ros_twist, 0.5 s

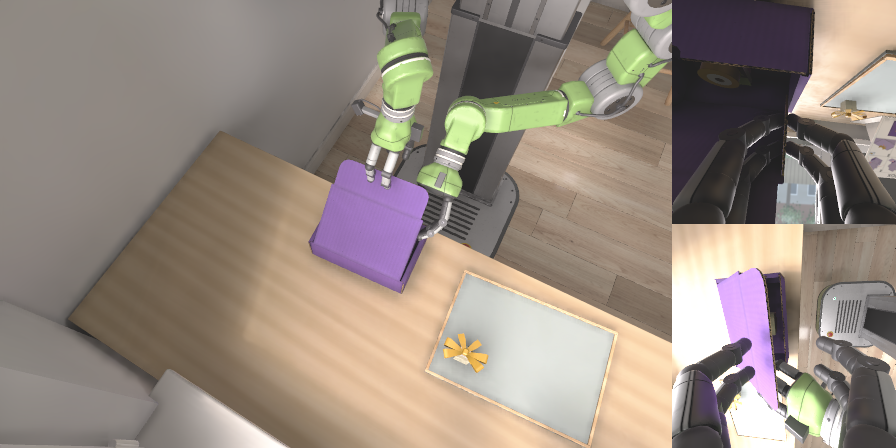R 385 -81 222, 14 0 -99, -99 0 -14, 72, tips 19 -44 147, 18 44 147, -18 44 147, -18 -44 146. L 449 25 126, 85 2 -53, -8 99 -8, 0, tips 18 8 146, 18 -5 146, -18 -6 147, -18 8 146. Base. Camera 878 127 1055, -35 -26 -90, -48 87 -6

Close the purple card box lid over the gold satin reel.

right_twist: {linear: {x: -0.021, y: -0.005, z: -0.024}, angular: {x: 0.00, y: 0.00, z: 0.05}}
right_gripper: {position: 0.072}
right_thumb: {thumb_x: 0.000, thumb_y: 0.000, thumb_z: 0.000}
right_index: {index_x: 0.000, index_y: 0.000, index_z: 0.000}
right_middle: {middle_x: 0.000, middle_y: 0.000, middle_z: 0.000}
right_ring: {ring_x: 0.000, ring_y: 0.000, ring_z: 0.000}
left_twist: {linear: {x: -0.011, y: -0.001, z: 0.009}, angular: {x: 0.00, y: 0.01, z: 0.01}}
left_gripper: {position: 0.000}
left_thumb: {thumb_x: 0.000, thumb_y: 0.025, thumb_z: 0.012}
left_index: {index_x: 0.000, index_y: -0.030, index_z: 0.013}
left_middle: {middle_x: 0.000, middle_y: -0.041, middle_z: 0.019}
left_ring: {ring_x: 0.001, ring_y: 0.030, ring_z: 0.013}
cmd_vel: {linear: {x: 0.000, y: 0.000}, angular: {z: 0.000}}
